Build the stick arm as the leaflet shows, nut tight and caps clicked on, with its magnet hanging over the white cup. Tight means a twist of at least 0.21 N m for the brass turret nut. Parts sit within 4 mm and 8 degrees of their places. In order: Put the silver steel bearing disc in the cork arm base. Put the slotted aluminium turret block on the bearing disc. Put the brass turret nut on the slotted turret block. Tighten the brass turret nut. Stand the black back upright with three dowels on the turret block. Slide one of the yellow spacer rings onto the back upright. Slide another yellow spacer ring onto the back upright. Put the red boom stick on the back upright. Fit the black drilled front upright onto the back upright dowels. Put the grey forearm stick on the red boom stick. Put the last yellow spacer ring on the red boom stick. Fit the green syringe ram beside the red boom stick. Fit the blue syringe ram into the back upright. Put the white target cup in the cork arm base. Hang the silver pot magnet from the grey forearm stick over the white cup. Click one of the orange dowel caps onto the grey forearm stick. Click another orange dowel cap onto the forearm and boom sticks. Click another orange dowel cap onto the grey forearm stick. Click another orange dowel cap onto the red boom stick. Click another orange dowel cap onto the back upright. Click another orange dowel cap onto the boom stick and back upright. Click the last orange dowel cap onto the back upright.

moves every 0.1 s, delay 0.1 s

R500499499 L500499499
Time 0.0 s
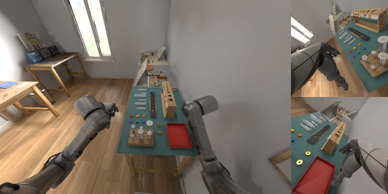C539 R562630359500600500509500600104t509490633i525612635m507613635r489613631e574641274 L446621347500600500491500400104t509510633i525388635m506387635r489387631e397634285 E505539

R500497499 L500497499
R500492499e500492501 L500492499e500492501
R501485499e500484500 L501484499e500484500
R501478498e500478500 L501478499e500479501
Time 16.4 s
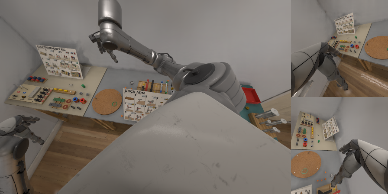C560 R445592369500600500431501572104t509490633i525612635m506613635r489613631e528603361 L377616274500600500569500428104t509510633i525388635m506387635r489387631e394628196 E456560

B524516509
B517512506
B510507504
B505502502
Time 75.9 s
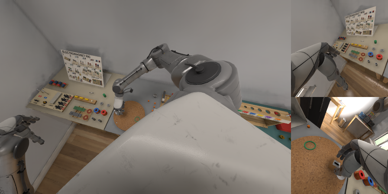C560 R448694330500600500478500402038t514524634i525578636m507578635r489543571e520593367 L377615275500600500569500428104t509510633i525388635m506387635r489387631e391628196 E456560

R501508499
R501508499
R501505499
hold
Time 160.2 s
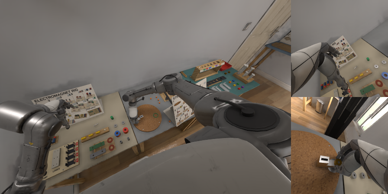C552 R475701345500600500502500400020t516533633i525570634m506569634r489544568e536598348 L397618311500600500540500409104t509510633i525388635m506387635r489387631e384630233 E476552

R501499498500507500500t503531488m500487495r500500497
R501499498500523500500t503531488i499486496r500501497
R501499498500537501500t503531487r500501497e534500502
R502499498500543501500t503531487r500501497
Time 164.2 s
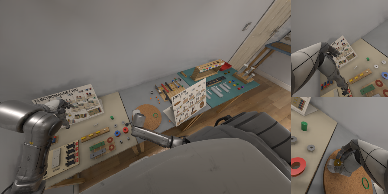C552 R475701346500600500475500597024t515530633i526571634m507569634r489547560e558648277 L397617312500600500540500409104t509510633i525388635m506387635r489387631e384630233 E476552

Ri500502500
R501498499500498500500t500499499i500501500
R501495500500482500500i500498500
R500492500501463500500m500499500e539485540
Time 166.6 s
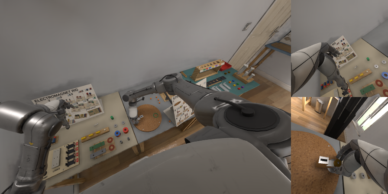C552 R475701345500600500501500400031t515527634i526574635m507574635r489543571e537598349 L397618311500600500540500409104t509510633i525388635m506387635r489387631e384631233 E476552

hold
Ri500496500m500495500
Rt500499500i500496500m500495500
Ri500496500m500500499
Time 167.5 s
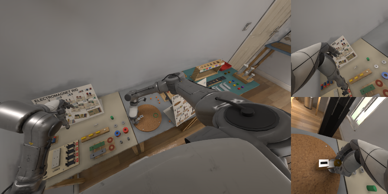C552 R475701345500600500472501404021t515531633i526566635m507569635r489543571e546598349 L397617311500600500540500409104t509510633i525388635m506387635r489387631e384630233 E476552

R501499500500542501500t503532488i497484495m499482493r500500497
R501499500500542501500t503532487i497484494m499482492r500500497
R501499500501539501500t503532487r500500497e527492501
R501499500501536501500t503532487m499482491r500500497e528502494
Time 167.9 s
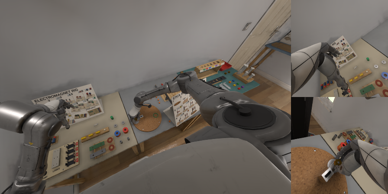C552 R475701345501600500427501432018t516532633i527566635m507568635r489544567e557596350 L397617311500600500540500408104t509510633i525388635m506387635r489387631e384630233 E476552

R501499499500527502500t503531487r500501497
R501499499500514502500t503531487r500501497
Rt503531487i496483494r500501497
Rt503531487r500501497
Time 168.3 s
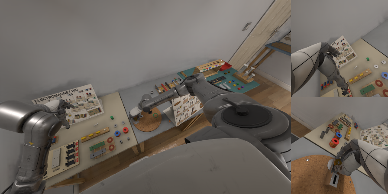C552 R475701346500600500407500464018t516533633i527566635m506568635r489544564e567598347 L397617311500600500540500408104t509510633i525388635m506387635r489387631e384631233 E476552

Rt503531487
R500499499500508500500t503531487r500501499
R500499498500523500500t503531487r500501499e527536468
R500499498500534501500t502531487i495483493m500483492
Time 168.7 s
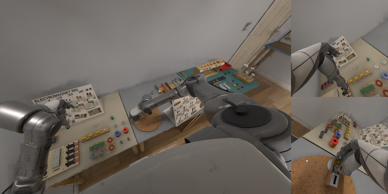C552 R475701345501600500404500473018t516533633i527566635m506567635r489546561e573605341 L397618311500600500540500409104t509510633i525388635m506387635r489387631e384631233 E476552

R500499498501538501500t503532486
R500499498501540501500t503532486
R500499499501540500500t502532487
R500498499501533500500t502532487
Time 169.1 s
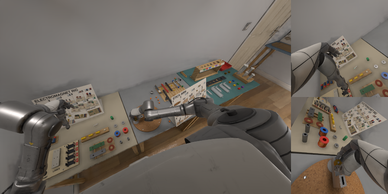C552 R474701345500600499404500528018t516533633i526566635m507567635r489546560e579629313 L397618311500600500540500409104t509510633i525388635m506387635r489387631e384631233 E476552

R500498499501518500500t502531487
Rt502531487
Rt502531487
Rt502532487
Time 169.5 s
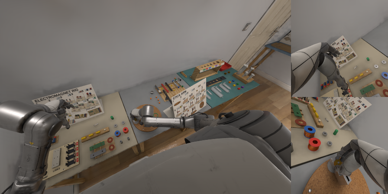C552 R475701346500600500413500549018t516532633i526566635m507567635r489546560e579634306 L397618312500600500540500408104t509510633i525388635m506387635r489387631e384631233 E476552

R501499499501507500500t502531487
R500499499501522500500t502531487
R501498500500533500500t502531487
R501498500500537500500t502532487
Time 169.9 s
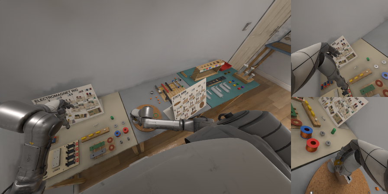C552 R475701345500600500420500560018t516532633i526566635m507567635r489546560e576638299 L397618312500600500540500409104t509510633i525388635m506387635r489387631e384631233 E476552

R501499500501537500500t502532487e464522454
R501499500501538500500t502532487i496484494
R502499500501531500500t502532486e468510476
R500499498501517499500t502533486i497483493m498485493
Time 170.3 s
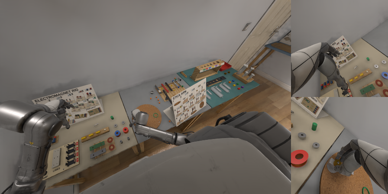C552 R475701346499600500462500592019t515531634i526567635m507566635r489546560e563647280 L397618312500600500540500409104t509510633i525388635m506387635r489387631e384631234 E476552

Rt502534486
R500499498500501500500t502534486
R499499498t502533486
Rt502533486i496481493
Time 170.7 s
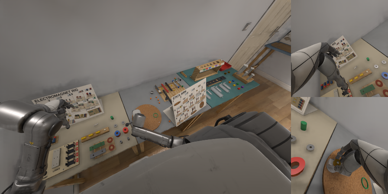C552 R475701346500600501475499597018t515532633i526568635m505564634r489546560e559648277 L397618312500600500540500409104t509510633i525388635m506387635r489387631e384630233 E476552

R498499498500508500500t502533487m501488494e494500505
R498499498500522500500t502533487e484500509
R498499499500526500500t501533487e480500509
R498499499500516500500t501533487
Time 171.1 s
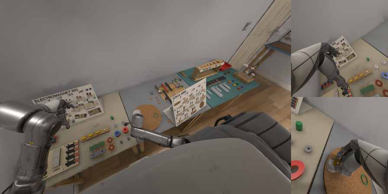C552 R475701346500600501494499600018t516532633i526567635m506565634r489546560e554648280 L397617312500600500540500409104t509510633i525388635m506387635r489387631e384630233 E476552

Rt501532487i496482493m500485493
R500499499t501532486
Rt501532487
Rt500519494i498490496m500492496
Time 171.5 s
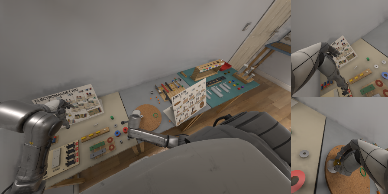C552 R475701346500600501503499600018t516532633i527567635m506566635r489546560e553648280 L397618312500600500540500409104t509510633i525388635m506387635r489387631e384630233 E476552

Rt500502500i500499500m500499500
Rt500499500i500501500m500501500
hold
Rt500500499i499501500m500501500
Rt500499500i499501500
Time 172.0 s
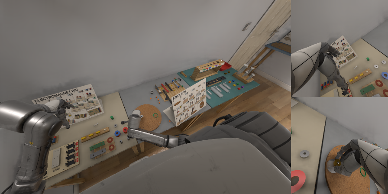C552 R475701346500600501503499600022t515530634i527569636m506568635r489546560e553648280 L397618312500600500540500409104t509510633i525388635m506387635r489387631e384630233 E476552

Rt499496500i499504500m500504500
Rt499495501i499507500m500506500r500498505
Rt500498501m500507500r500497507
Ri500502500m500504500r500497507
R501499500500491500500m501501500r500499506
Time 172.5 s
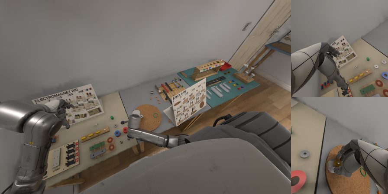C552 R475701346500600501503499600033t514526634i526575636m506575635r489544565e553648280 L397618312500600500540500409104t509510633i525388635m506387635r489387631e384630233 E476552

R501500500500470500500i500499500r500500504e535491525
R501500500500453500500r500501503
R503499500499447500500
R502499499499445501500r500500501e546463564
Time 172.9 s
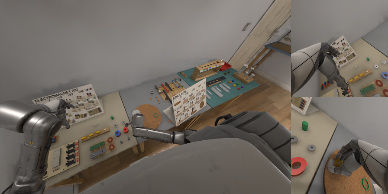C552 R475701346501600501465499594032t515527635i526574636m507575635r489543570e565645289 L397618312500600500540500408104t509510633i525388635m506387635r489387631e384631234 E476552

R501499499499445501500
R502498500499456501500
R502498501498477501500
Rt501504500i500496500m500497501
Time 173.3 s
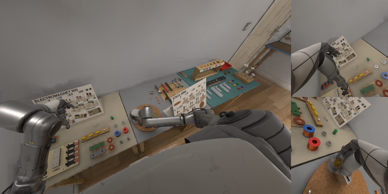C552 R474701345501600502409500542032t515527635i526575636m507575635r489543571e580626316 L397618312500600500540500409104t509510633i525388635m506387635r489387631e384630233 E476552

Rt501506500i500494500m500496501
Rt501506500i500494500m500495500
Rt500501500i500494500m500494500
Ri500496500m500494500
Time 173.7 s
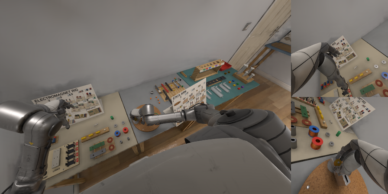C552 R475701346500600500408500539024t515530635i526570636m507571636r489543571e580626318 L397617312500600500540500409104t509510633i525388635m506387635r489387631e384631233 E476552

Rt501507498i499497499m499497499
R501499499t502522494i498491497m499493496r500500498
Rt504535487i497485494m499487493r500500497
R500499499500509500500t505539484i497482493m499484492r500500497
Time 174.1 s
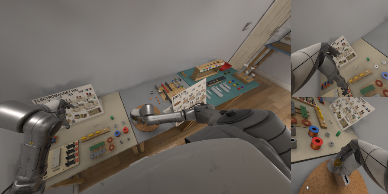C552 R475701345500600500408500539021t515531635i526568636m507568635r489543570e581626317 L397618312500600500540500409104t509510633i525388635m506387635r489387631e384630233 E476552

R499499499500527500500t504537484r500500497
R500498500501533500500t504537484i497481493m499483492r500500497
R501498501501520500500t504537484i497483494r500500497
Rt504536484i497484494m499481491r500500497
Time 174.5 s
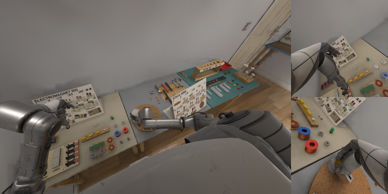C552 R474701345500600499423500564018t516533634i526565635m506569635r489543567e577635305 L397617312500600500540500409104t509510633i525388635m506387635r489387631e384631233 E476552

R502499502t504536484i497485494r500501497
Rt504536484r500501497
R502499501501510500500t504536484e494506491
R501499501501528500500t503536485r500501498
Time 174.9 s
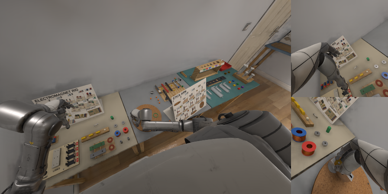C552 R475701345500600500427500568018t516533634i526565635m505569635r489544563e577636303 L397618312500600500540500409104t509510633i525388635m506387635r489387631e384630233 E476552

R501498501501533500500t503535485m501482492
R502498501501521500500t503536484r500501499
Rt503536484r500502499
Rt503536484
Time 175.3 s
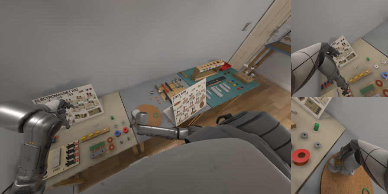C552 R475701346499600500454500589018t516533634i527565635m507569635r489545561e570643291 L397618312500600500540500409104t509510633i525388635m506387635r489387631e384631234 E476552

R502499501t503536484
R502499501500507500500t503536484
R502499501500521500500t503536484e478509484
R502499501500526500500t503536484
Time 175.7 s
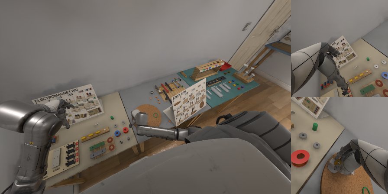C552 R474701345499600500460500592018t516533634i528565635m507569635r489547560e565645287 L397618312500600500540500409104t509510633i525388635m506387635r489387631e384631233 E476552

R503499502500516499500t503535485m499480491
R505499502t503534485
Rt503534485i497489495m498479490
Rt503534485
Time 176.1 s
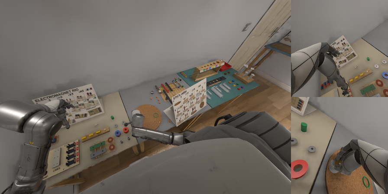C552 R475701345499600500479500598015t516535634i526562634m508570636r489547560e562646284 L397618312500600500540500409104t509510633i525388635m506387635r489387631e385631234 E476552

R505499502501508499500t503534485
R505499502500522499500t502534485e480504494
R506499502500525500500t502534485e480502500
R507499501500515499500t502534485m500478490e489500503
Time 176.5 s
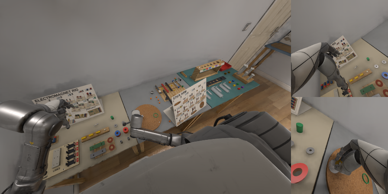C552 R474701345499600500492500600015t516535634i527561634m506571635r489547560e557647283 L397618312500600500540500409104t509510633i525388635m506387635r489387631e385630234 E476552

R507499501500506499500t502534485i497490496
Rt502534485
Rt502535485
Rt501520493i498494498m498487495
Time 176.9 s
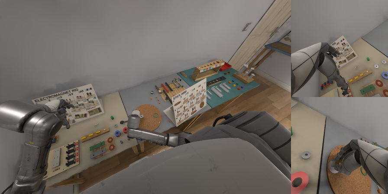C552 R474701345499600500505500600016t516534634i527562634m509571636r489547560e554647283 L398618312500600500540500409104t509510633i525388635m506387635r489387631e385631234 E476552

Rt500502500i500499500m499498500
Rt500499500i500500499m499500500
Ri500500499m500501500
Rt500501499i499500499
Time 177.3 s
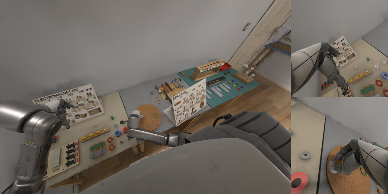C552 R475701346500600500506500600020t515531635i528564635m509571636r489547560e554647283 L397618312500600500540500409104t509510633i525388635m506387635r489387631e385631234 E476552

Rt500501499i499500499m500502499
Rt500498499i499502500m500505500
Rt499494500i500509501m499507500r500498505
Rt499491500i500513501m499507500r500497507
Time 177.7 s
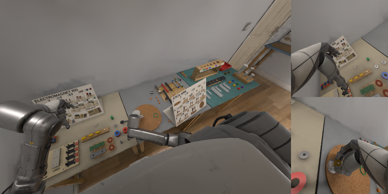C552 R475701346500600500506500600026t515529634i527567634m509575636r489547560e554647283 L397618312500600500540500409104t509510633i525388635m506387635r489387631e384631233 E476552

Rt499494500i498513500m498503499r500497507
Rt500498500i498505500m499500500r500499506
Ri498500500
R501497499r500500503
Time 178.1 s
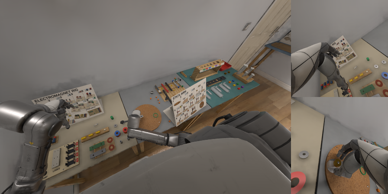C552 R475701346500600500506500600041t514522634i526580635m507579635r489544568e554647283 L397618312500600500540500409104t509510633i525388635m506387635r489387631e384631233 E476552

R501493499
R501488500i500499500
R501483500
R501479499
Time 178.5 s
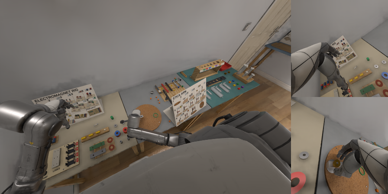C552 R475698346500600500506500600039t514523634i525578635m507579636r489544571e554647283 L397618312500600500540500409104t509510633i525388635m506387635r489387631e384630233 E476552

R501475499
R500478499
R500488499
R501497500
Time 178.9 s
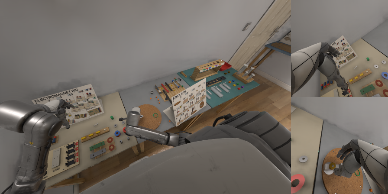C552 R475689346500600500506500600039t514523634i525578635m507579636r489544571e554647283 L397618312500600500540500409104t509510633i525388635m506387635r489387631e384631233 E476552

Re501499505
hold
hold
hold
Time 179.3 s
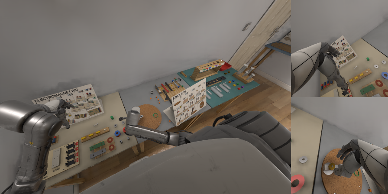C552 R475688346500600500506500600039t514523634i525578635m507579636r489544571e554647284 L397618312500600500540500409104t509510633i525388635m506387635r489387631e384630233 E476552

R501486498
R502473497
R508465492502498502500
R514463485503496503500e517499496
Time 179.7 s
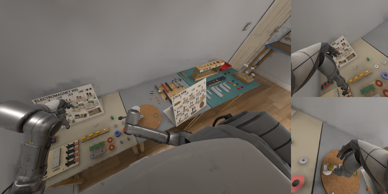C552 R475681345499600501505500600039t514523634i525578635m507579636r489544571e555647283 L397618312500600500540500409104t509510633i525388635m506387635r489387631e384630233 E476552

R514464478503496505500e520500492
R512464475503497506500e517500489
R509464475501499502500
R508463476498502497500
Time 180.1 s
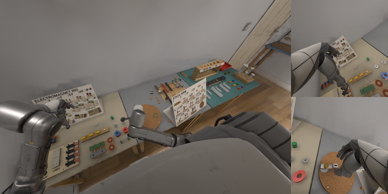C552 R480667337492600505501495600039t514523634i525578635m507579636r489544571e561647280 L397617312500600500540500409104t509510633i525388635m506387635r489387631e384631233 E476552

R506465479496504494500
R505469482496504494500
R504480488497503496500
hold
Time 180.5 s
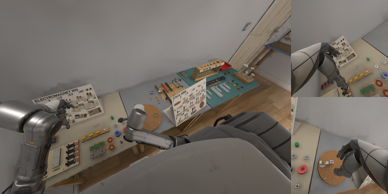C552 R483653328498600502505498600039t514523634i525578635m507579636r489544571e554648279 L397618312500600500540500409104t509510633i525388635m506387635r489387631e384631233 E476552

hold
hold
hold
B499497506
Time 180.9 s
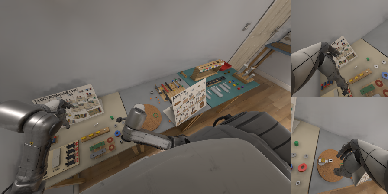C552 R483651327499600500506500600039t514523634i525578635m507579636r489544571e551648279 L397618312500600500540500409104t509510633i525388635m506387635r489387631e384631233 E476552

B498493516
B497487528
R503499499500500500500 B496481539
B495476550
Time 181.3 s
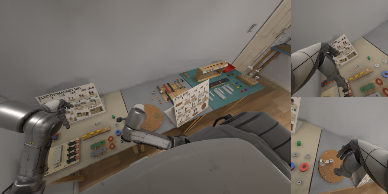C552 R483651327500600500506500600039t514523634i525578635m507579636r489544571e552648279 L397618312500600500540500409104t509510633i525388635m506387635r489387631e385631233 E476552

B494473559
B494470566
B494466572
B493464576
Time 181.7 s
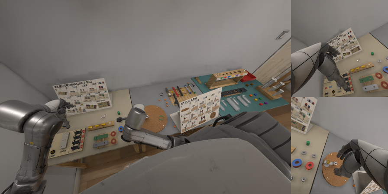C552 R483651327500600500506500600039t514523634i525578635m507579636r489544571e551648279 L397618312500600500540500408104t509510633i525388635m506387635r489387631e384631234 E476552

B493463579
B493463579
B493463577
B493465574
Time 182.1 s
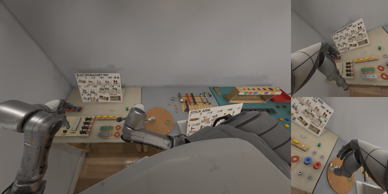C552 R483651327500600500506500600039t514523634i525578635m507579636r489544571e551648279 L397618312500600500540500408104t509510633i525388635m506387635r489387631e384631234 E476552

B493468569
B494471563
R500499499 B495475554
B496479545
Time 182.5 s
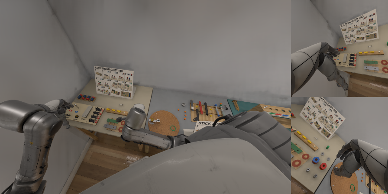C552 R483651327500600500506500600039t514523634i525578635m507579636r489544571e551648279 L397618312500600500540500409104t509510633i525388635m506387635r489387631e384631234 E476552

B496484534
B497489522
B499495510
hold
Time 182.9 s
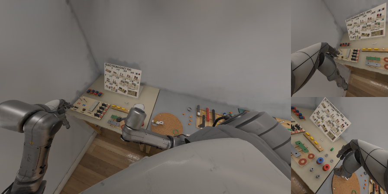C552 R483651327500600500506500600039t514523634i525578635m507579636r489544571e551648279 L397618312500600500540500409104t509510633i525388635m506387635r489387631e384631233 E476552

hold
hold
hold
hold
